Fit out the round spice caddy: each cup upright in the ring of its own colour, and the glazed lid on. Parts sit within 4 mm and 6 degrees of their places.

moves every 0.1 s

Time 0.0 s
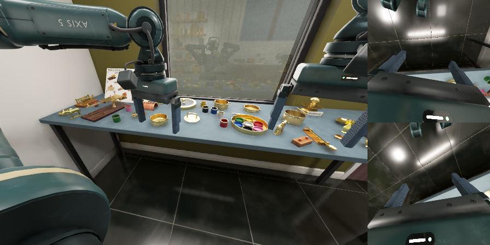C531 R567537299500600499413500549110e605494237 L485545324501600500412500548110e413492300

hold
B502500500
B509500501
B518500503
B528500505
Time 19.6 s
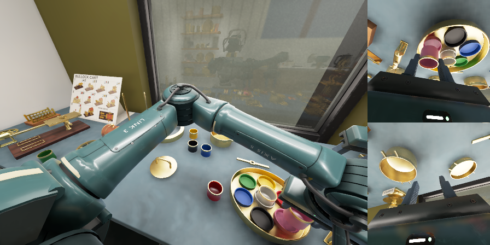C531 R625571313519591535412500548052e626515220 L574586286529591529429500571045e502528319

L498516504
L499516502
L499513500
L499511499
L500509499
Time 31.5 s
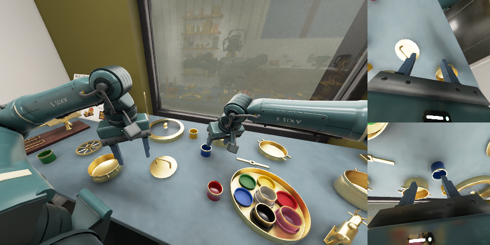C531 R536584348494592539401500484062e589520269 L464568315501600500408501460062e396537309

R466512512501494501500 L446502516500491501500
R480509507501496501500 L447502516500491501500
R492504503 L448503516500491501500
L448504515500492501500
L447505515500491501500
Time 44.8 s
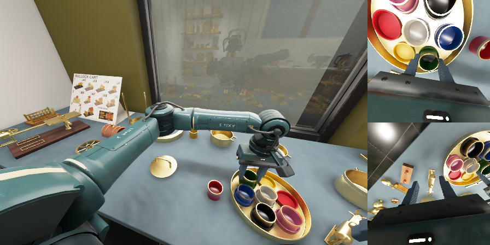C531 R587571264515598515429500570052e625510198 L560594316500600499401500515045e486544330

L500501500500501500510
L500501500500501500507
L500501500500500500500
hold
L500498500
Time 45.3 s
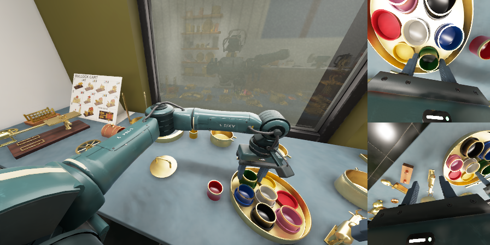C531 R587571264515598515429500570052e625510198 L560595316500600499401500516052e486544330

L499488500
L498478503
L491475515501501500500
L483478528502503500510
L477483538503504499500
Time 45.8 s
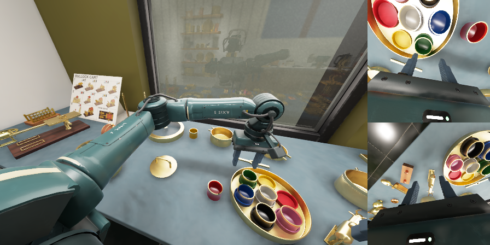C531 R587571264515598515429500570052e625510198 L556585322500600501402499517054e482540332

L475487543503505499500
L473492545504505500500
L472495546505505500500
L473496545505506499500
L473497546505506498500
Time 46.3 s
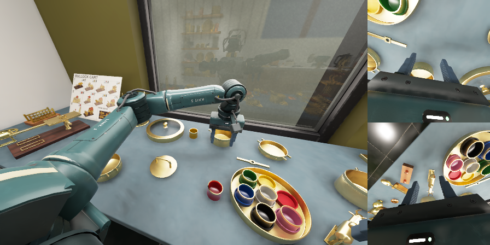C531 R587571264515598515429500570052e625510198 L540580348502600509404500528062e467537336

L473498545504506498500
L473500545504506498500
L474501545505505499500
L474502546505504499500
L473504545504505499500
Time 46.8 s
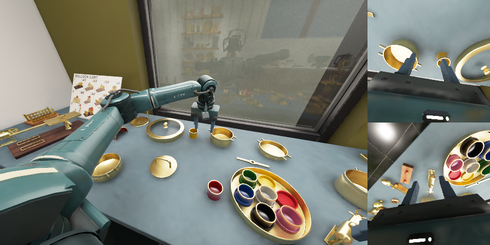C531 R587571264515598515429500570052e625510198 L526581373507599516407500537062e454538337

L474508542504505499500
L481513532503504499500
L488516520502502500500
L494512509501501500500
L498504503
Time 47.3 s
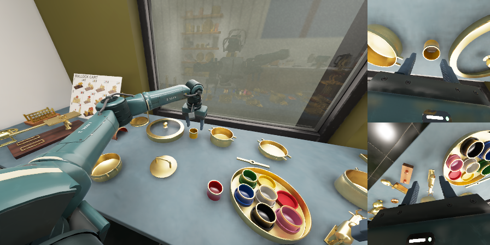C531 R587571264515598515429500570052e625510198 L518587385508598519409500542062e450541337

hold
hold
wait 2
L497507499
L495514498
L495518499
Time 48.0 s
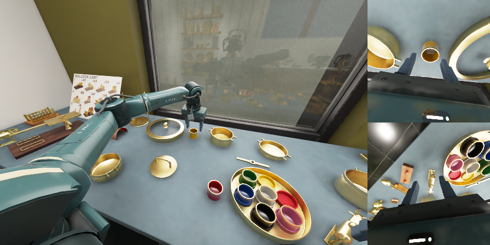C531 R587571264515598515429500570052e625510198 L517589385508598519409500542062e448542337

L499516500500500500490
L500512500
L500509500
hold
L500501500
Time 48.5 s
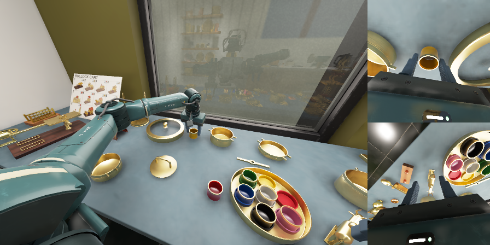C531 R587571264515598515429500570052e625510198 L517595385508598519409500542052e448545336

hold
L500500500500500500460
L500500500500500500460
L500500500500500500460
L500500500500500500490
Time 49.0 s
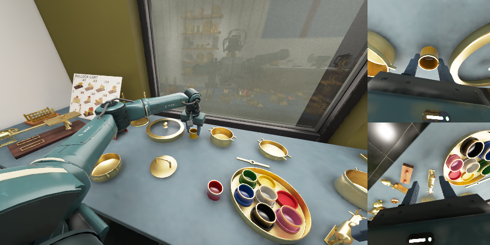C531 R587571264515598515429500570052e625510198 L517595385508598519409500542045e447545336

L501493500500500500490
L501480499500501500490
L506468493500503500500
L513462484500504500500e505479500
L522465475500505500500e509481500
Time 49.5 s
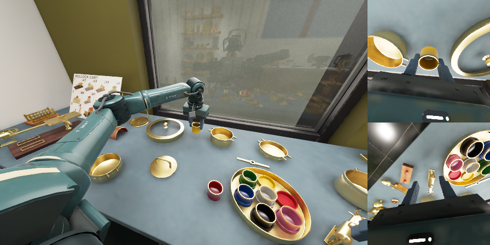C531 R587572264515598515429501570052e625511198 L521582380509598519411500546045e449540336

L528473467500506501500
L531484462500507501500
L534490461500507500500
L534495461499507499500
L534498460499507499500
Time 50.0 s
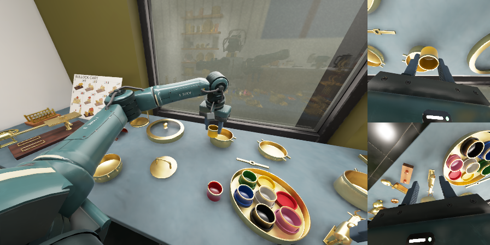C531 R587572264515598515429501570052e625511199 L536576362511598518417499556045e458536337

L534501460500507500500
L535502459500507500500
L534503460500507500500
L533504460499507499500
L533505460499507499500
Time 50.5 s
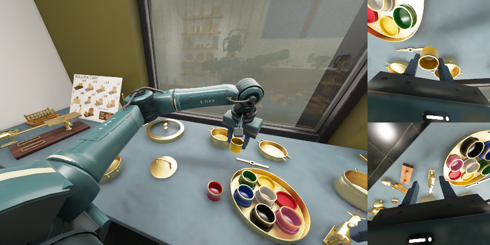C531 R587572264515598515429501570052e625511199 L556577338514598515426500567045e473536334

L534506460500507500500
L534507460500506500500
L534508460500506500500
L530510465500505500500
L523512472500504500500
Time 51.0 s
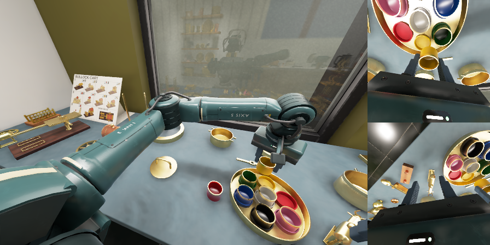C531 R587572264515598515429501570052e625511199 L572581319515598514433499574045e491537328

L514510483
L506505493
hold
hold
L500508500
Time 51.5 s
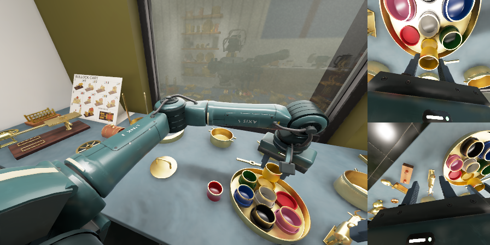C531 R587572264515598515429500570052e625511199 L576584315515598514434500575045e495538326

L501517500
L501520500
L500517499
L500514499
L500511500
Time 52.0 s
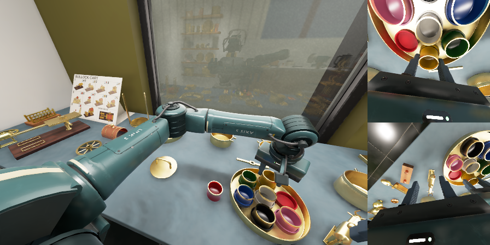C531 R587572264515598515429500570052e625511199 L576593315515598514434499575045e495542326

L500509500
L500506500
L500503500
hold
hold
L500501500500500500510
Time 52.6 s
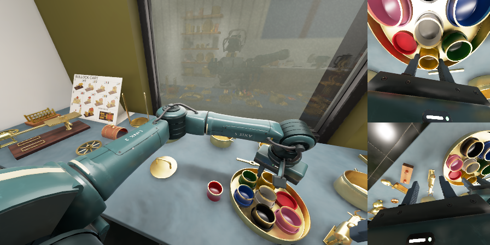C531 R587572264515598515429500570052e625511199 L576595315515598514434499575045e495543326

L500501500500500500507
hold
hold
L500493500
L499482501
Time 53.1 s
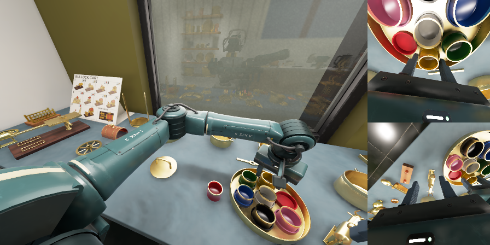C531 R587572264515598515429500570052e625511199 L576595315515598514434499575052e495543326

L493473506
L483471515500497500500
R493501505500500500510 L473476524500495500494
R482503512 L465485530500494500500
R470506520 L460492534500493500500
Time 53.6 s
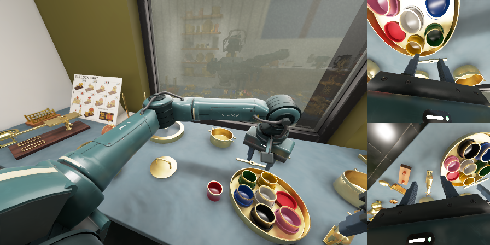C531 R583573267515598515429500570062e624508204 L566582324515598515430500571046e484537331

R461508526e479476553 L458497535499492500500
R456509530e472477559 L459499535499492500500
R455508531e469482558 L459500535500491501500
R455508531e467489556 L460500535501491501500
R455509530e465494551 L460501535501491501500
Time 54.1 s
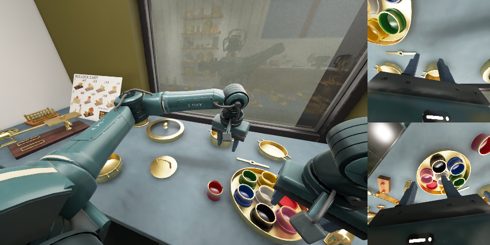C531 R561577282516598514429501570062e610497234 L544581343512598517420500559046e462537336

R455510530e463498547 L459501535500491500500
R455510530e462502544 L459501535500491500500
R455511530e461505541 L460501535500490500500
R456512530501499501500e461508536 L459501535500489500500
R461513527e466511530 L459501534500490500500
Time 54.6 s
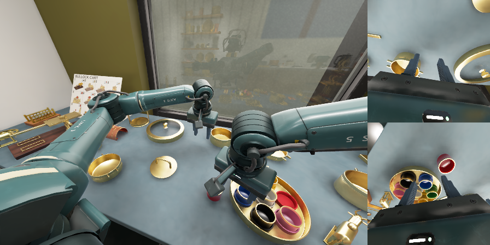C531 R540582297516598514429501570062e589499257 L524581360509598519411500546046e444539336

R469514521501500501500e472512523 L459500534500491500500
R481511513e482508514 L459500534500491500500
R493506506 L459501535500491500500
L459501535500491500500
R501500500 L459501534500492500500
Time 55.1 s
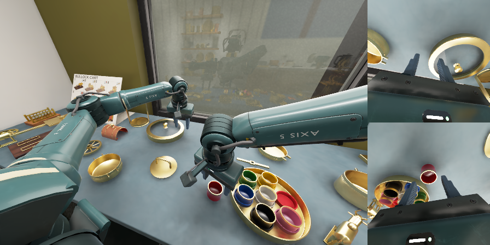C531 R529587305515598515429500570062e580503265 L499582381506598519404501528046e431540333

L459501534501493500500
L459501534501493500500
L463502531500494501500
L470504526500495501500
L481503517
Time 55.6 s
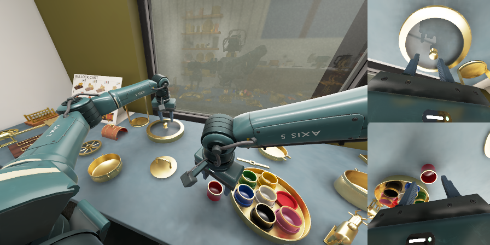C531 R529587305515598515429500570062e580502264 L479583398504598520401500517046e427540332

L492501507
L498500501
hold
hold
R500507501
